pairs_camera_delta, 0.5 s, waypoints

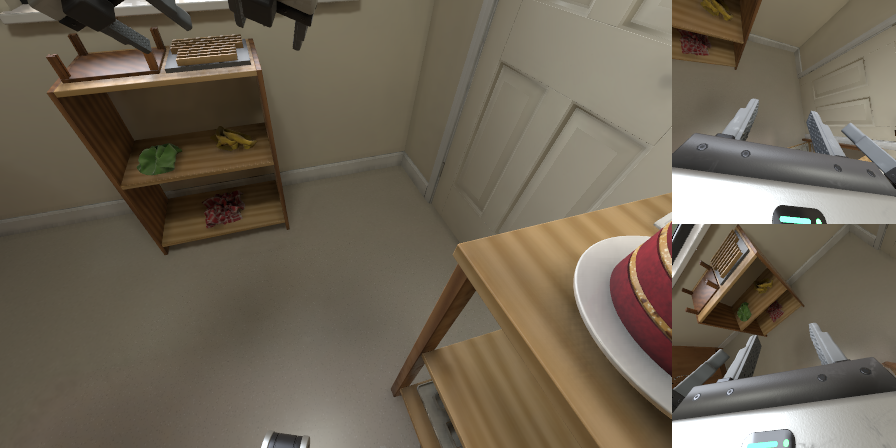R -89 -268 403, -20 -5 98, 94 28 20, 68. L -245 -270 415, 33 -2 94, 92 -22 -33, 68. Base. Camera 355, 0 -67 -74

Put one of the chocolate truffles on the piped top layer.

R: position x=-1 y=+1 z=+1 rotation rx=+0.0 ry=-0.3 rz=-0.4 | L: position x=+0 y=+0 z=+0 rotation rx=+0.1 ry=+0.4 rz=-0.2 | base forward=+0 left=+0 turn_left=-17.6
